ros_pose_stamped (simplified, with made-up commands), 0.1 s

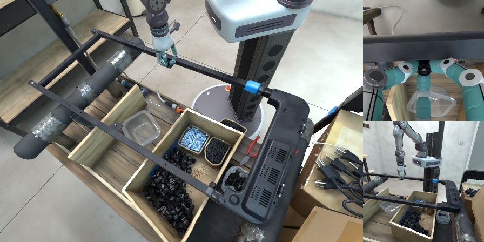R 324 70 185, 1 0 -100, -25 97 0, 10, tips 0 -12 123, 12 7 123, -8 4 122. Camera 318 612 659, 0 -50 -87, -97 19 -11
pose: {position: {x: 0.3235, y: 0.0701, z: 0.1848}, orientation: {x: -0.126, y: 0.992, z: 0.000, w: 0.005}}
gripper: {position: 0.0100}
thumb: {thumb_x: 0.0000, thumb_y: -0.0124, thumb_z: 0.1228}
index: {index_x: 0.0119, index_y: 0.0069, index_z: 0.1227}
middle: {middle_x: -0.0077, middle_y: 0.0045, middle_z: 0.1219}

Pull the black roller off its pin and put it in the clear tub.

pose: {position: {x: 0.3238, y: 0.0705, z: 0.1865}, orientation: {x: -0.126, y: 0.991, z: 0.006, w: 0.036}}
gripper: {position: 0.0249}
thumb: {thumb_x: 0.0000, thumb_y: 0.0146, thumb_z: 0.1038}
index: {index_x: -0.0191, index_y: -0.0111, index_z: 0.0947}
middle: {middle_x: 0.0193, middle_y: -0.0105, middle_z: 0.0959}
